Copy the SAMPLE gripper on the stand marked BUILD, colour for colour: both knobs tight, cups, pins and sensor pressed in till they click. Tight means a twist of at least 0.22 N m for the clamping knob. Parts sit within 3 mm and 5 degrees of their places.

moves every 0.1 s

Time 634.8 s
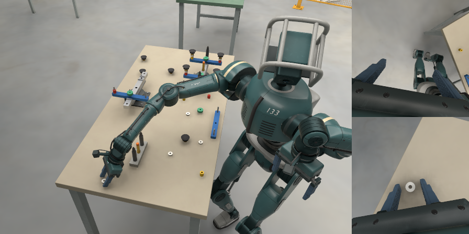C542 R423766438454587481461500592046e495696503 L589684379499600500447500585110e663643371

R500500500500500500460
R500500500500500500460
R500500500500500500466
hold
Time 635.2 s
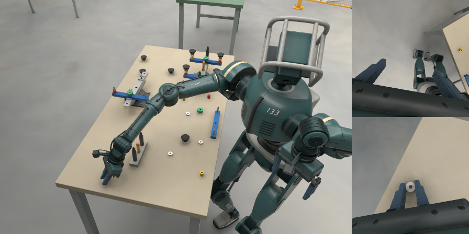C542 R423766438454587481461500592021e495696503 L589684379499600500447500585110e663643371

hold
R500494504499501500500
R500483512499504500500e494483513
R498477526500509500500
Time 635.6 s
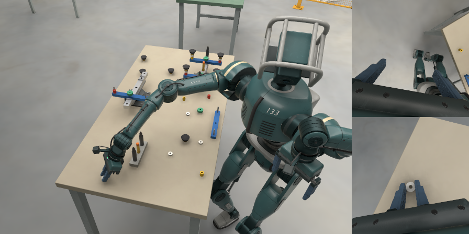C542 R423763440453586481463501593021e494693506 L589684378499600500447500585110e663643371

R498479540500514500500
R498484550500518500500
R498486554500519500500
R498486554500520499500
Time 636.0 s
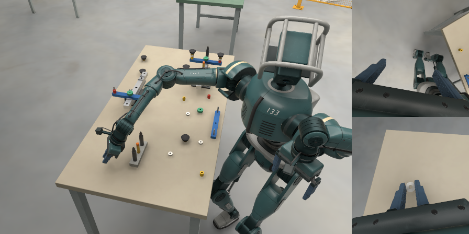C542 R422754462450586494490501599021e492685521 L589684379499600500447500585110e663643371

R498485554501520499500e502486531
R498485555501520499500e503486529
R498485555500520500500e505487530
R499486554500519500500
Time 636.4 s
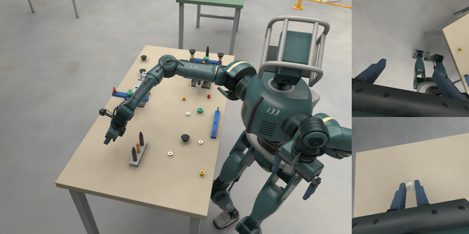C542 R422748483450586507516501599021e494679535 L589684379499600500447500585110e663643371

R499485554500519500500
R499485554501520499500
R499485554500520499500
R499485554500520500500
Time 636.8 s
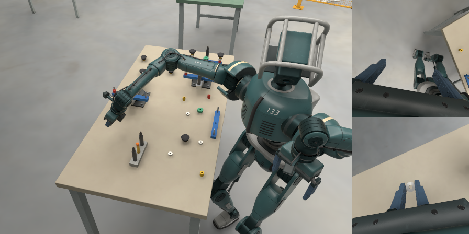C542 R421741508456587522546501589021e497677547 L589684378499600500447500585110e663643371

R499485554501519500500
R500485554501519500500e508494518
R500485554500520500500
R500485554500520500500
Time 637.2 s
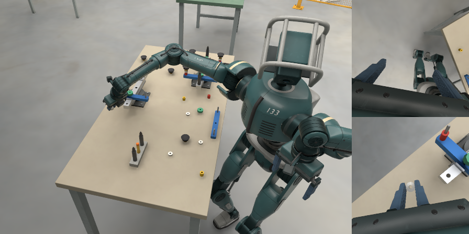C542 R422735531464587534569501572021e501676555 L589684378499600500447500585110e663643371

R500485553500520500500
R500485553501519500500
R500485553501519500500
R500486548500518500500
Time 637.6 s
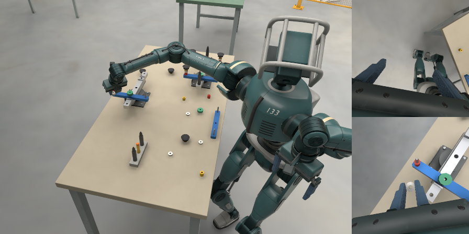C542 R422729554475587543587500550021e503676561 L589684379499600500447500585110e663643371

R501489540500515500500
R500493526501510500500
R500497511
hold
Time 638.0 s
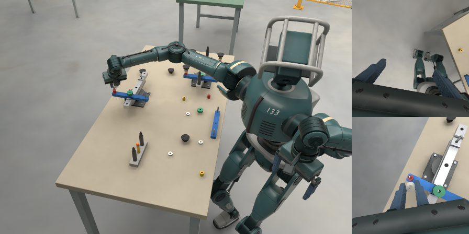C542 R422726563481587546592500539021e504676561 L589684379499600500447500585110e663643371

hold
R500500500
R498501505
R494504514
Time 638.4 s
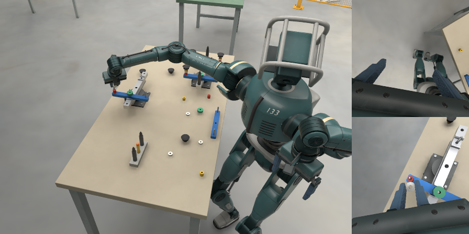C542 R421727564481587546592500539021e504676561 L589684378499600500447500585110e663643371

R492506517
R493506513
R496506506
R499507502
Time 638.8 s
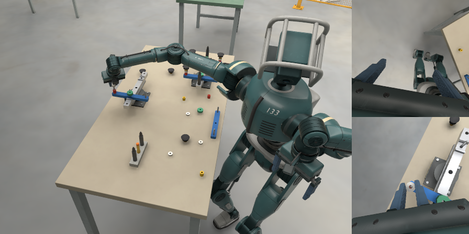C542 R419729569481587546592500539021e503678560 L589684379499600500447500585110e663643371

R500508501e500500500
R500509501e501499500
R500511500
R500514499
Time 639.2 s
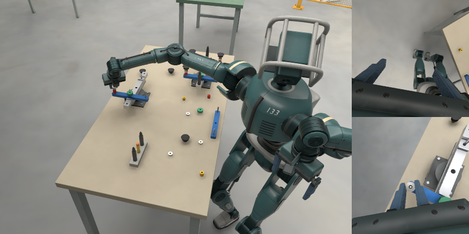C542 R419733569480587546592500539021e502678560 L589684379499600500447500585110e663643371

R500513499
hold
R500501500
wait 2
R500501500499500500522
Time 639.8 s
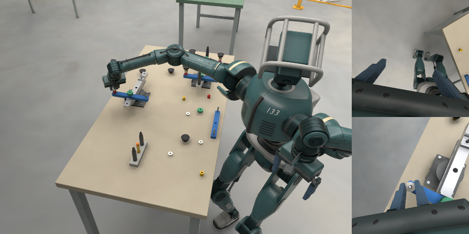C542 R419736569480587546592500539021e502679560 L589684379499600500447500585110e663643371

hold
hold
hold
hold
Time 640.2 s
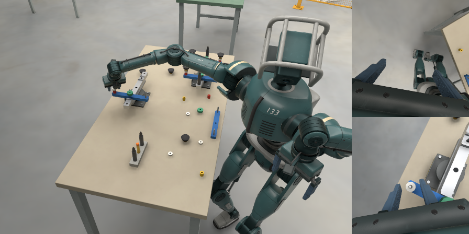C542 R419736569480587545592501539043e502679560 L589684379499600500447500585110e663643371

hold
R502494498
R505483495
R513479487
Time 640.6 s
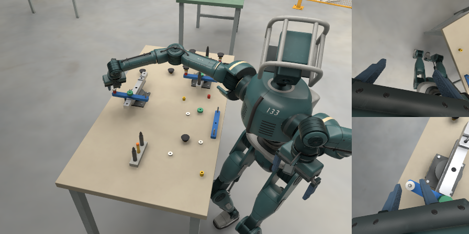C542 R420733568480587545592501539043e503678561 L589684379499600500447500585110e663643371

R522485477
R530495468
R534501462
R537504460e507498509
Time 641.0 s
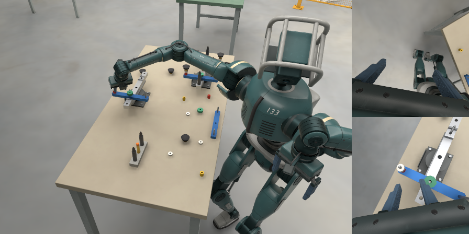C542 R430729558480587545592501539043e507677567 L589684379499600500447500585110e663643371

R537507460
R537510460
R537512461
R538511460
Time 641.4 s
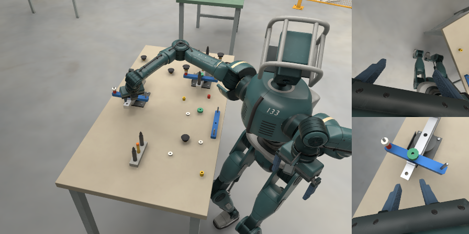C542 R447733539480587546592501539043e508677569 L589684379499600500447500585110e663643371

R538511460e494496491
R537511460e491495486
R537511460e490495484
R537511460e488495479
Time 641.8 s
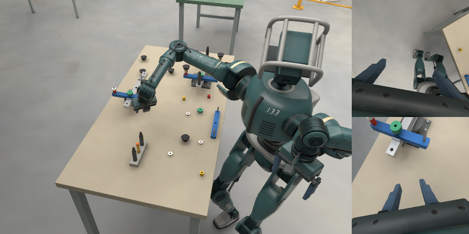C542 R460736524480587546592501539043e505676563 L589684379499600500447500585110e663643371

R537511460
R538511460
R537511460
R537510460e486497464
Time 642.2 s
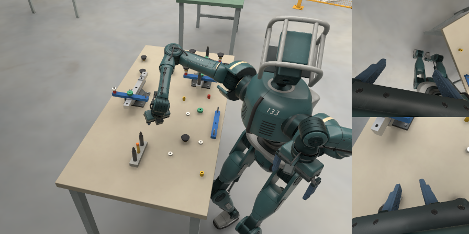C542 R478741505480586546592501539043e499675551 L589684379499600500447500585110e663643371

R537510461e487498461
R537510461e489498457
R537511461
R537511460
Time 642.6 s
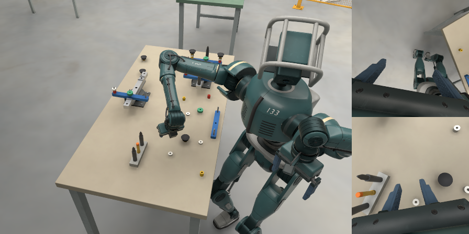C542 R493746489480586546592501539043e494674533 L589684379499600500447500585110e663643371

R536510460
R536510461499500499500
R537510461e503506450
R537510461
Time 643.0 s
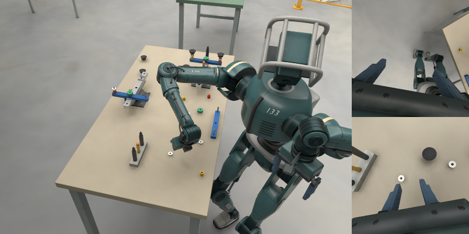C542 R507749474480587546592500539043e494677512 L589684379499600500447500585110e663643371

R536509461
R536510461
R536510461
R533509465
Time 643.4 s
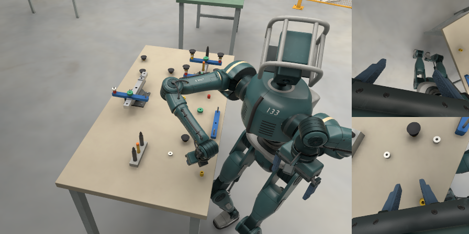C542 R524754455480587546592500539043e499682491 L589684379499600500447500585110e663643371

R527507472e518507465
R517505481
R508503492
hold
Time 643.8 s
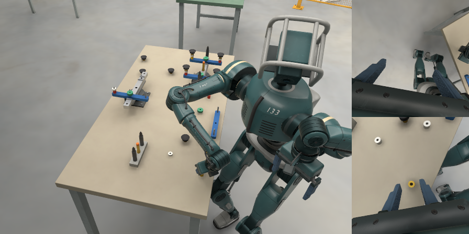C542 R532756447480587546592500539043e505685480 L589684378499600500447500585110e663643370

hold
R499499500
hold
R499501500
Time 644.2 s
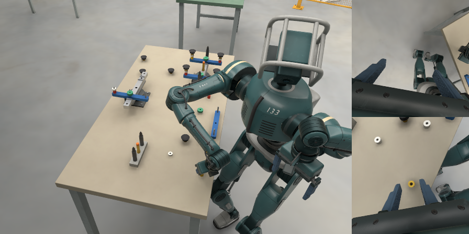C542 R532756447480587546592500539043e504684481 L589684379499600500447500585110e663643370

R499507502
R498513504
R498517504
R498518503
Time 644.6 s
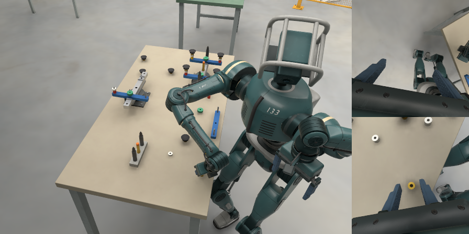C542 R531761448480587546592500539043e504687481 L589684379499600500447500585110e663643370

R499515501
R500510500
R501505500
hold
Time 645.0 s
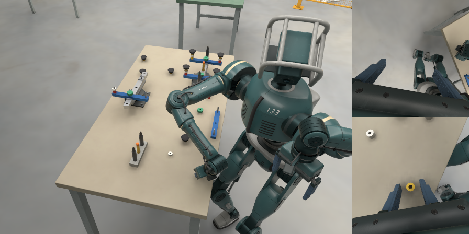C542 R531765448480587546592500539043e504690481 L589684379499600500447500585110e663643370

hold
R500500500500500500460
R500500500500500500460
R500500500500500500462
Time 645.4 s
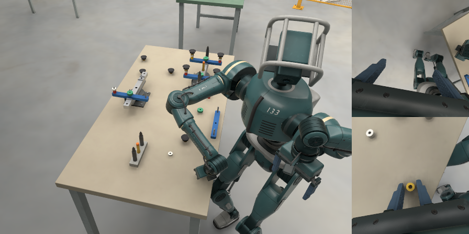C542 R531765448480587546592500539024e504690481 L589684379499600500447500585110e663643370

hold
hold
hold
R499498501
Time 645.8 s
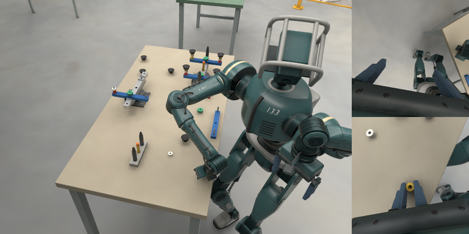C542 R531765448480587546592500539017e504690481 L589684379499600500447500585110e663643370

R496488506
R491479514500499500500
R483478527500497500500
R476482539500496500500e483480539
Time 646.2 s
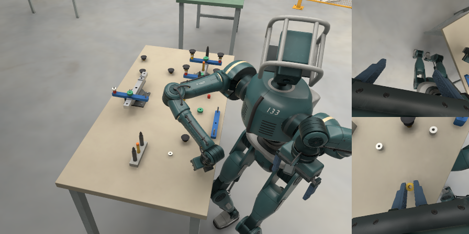C542 R528758454479587545591501541017e500685488 L589684378499600500447500585110e663643370

R473485545501496500500
R472485545501496500500
R472485545501496500500
R472485546501496500500
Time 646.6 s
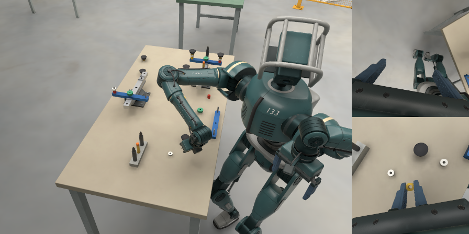C542 R515751476476587543588500547017e494678510 L589684378499600500447500585110e663643371

R472485546501496500500
R471485546500496500500e504487560
R471485545500496501500
R472485545501495501500
